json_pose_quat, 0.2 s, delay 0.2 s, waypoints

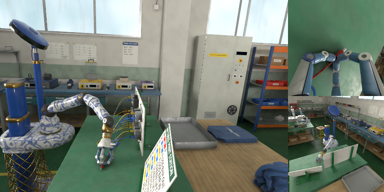R 521 -495 7, -10 -57 -81, -92 -26 29, 6, tips 0 -10 134, 11 6 131, -9 6 133. Base. Camera 616 -1395 647, 13 96 -24, 99 -13 4
{"arm": {"position": [0.521, -0.495, 0.007], "rotation": [0.276, 0.784, -0.541, 0.129], "gripper": 0.006, "thumb": [0.000, -0.010, 0.134], "index": [0.011, 0.006, 0.131], "middle": [-0.009, 0.006, 0.133]}, "base": [0.000, 0.000, 0.000]}

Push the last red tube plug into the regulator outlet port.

{"arm": {"position": [0.463, -0.454, 0.039], "rotation": [0.258, 0.809, -0.511, 0.131], "gripper": 0.000, "thumb": [0.000, -0.006, 0.131], "index": [0.007, 0.004, 0.130], "middle": [-0.002, 0.001, 0.129]}}
